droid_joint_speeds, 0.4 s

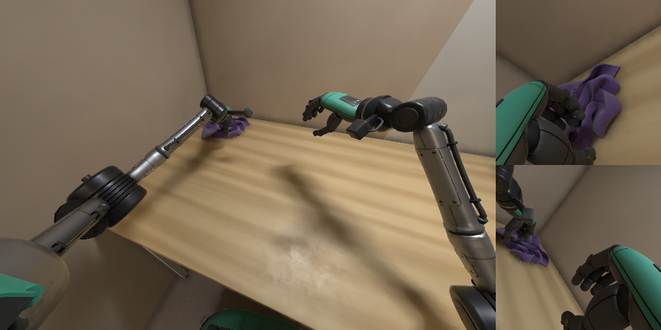R joints 46 25 -20 108 50 -62 -5, 609 -73 203, 41 34 -85, 65 55 53, 35, tips 15 22 124, 21 72 125, 4 72 125, -12 73 122, -27 75 109. L joints 67 27 -45 68 18 -62 37, 750 238 77, 24 12 -96, -96 -13 -26, 36, tips 15 -21 124, 21 -72 125, 4 -73 125, -12 -73 122, -28 -75 109. Torso joints 204. Base. Head 11 34. Camera 162 17 456, 70 16 -70, 20 -98 -3

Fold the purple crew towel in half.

[0.00, 0.00, 0.00, 0.00, 0.00, 0.00, 0.00, 0.63, 0.000, 0.000, 0.000, 0.000, 0.000, 0.000, 0.000, 0.000, 0.000, 0.000, 0.000, 0.000, 0.000, 0.000, 0.000, 0.06, -0.15, -0.04, -0.27, -0.12, 0.04, 0.08, 0.62, 0.000, 0.000, 0.000, 0.000, 0.000, 0.000, 0.000, 0.000, 0.000, 0.000, 0.000, 0.000, 0.000, 0.000, 0.000, 0.000, 0.000, 0.000, 0.000, 0.00, 0.00]
